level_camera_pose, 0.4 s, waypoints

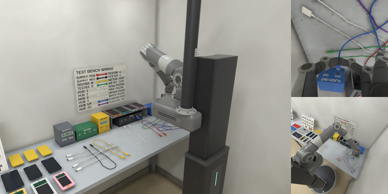R 172 647 1653, -11 97 21, -73 7 -68, 0, tips 0 -14 158, 30 116 164, 0 7 160, -30 117 164. Base. Camera 721, 0 30 96, 100 -1 0
R543662663489597521427507432000t500500500i500500500m500500500r500500500 B500500500

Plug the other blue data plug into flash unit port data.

R532670676489597523426507433000t500503499i500504496m500496498
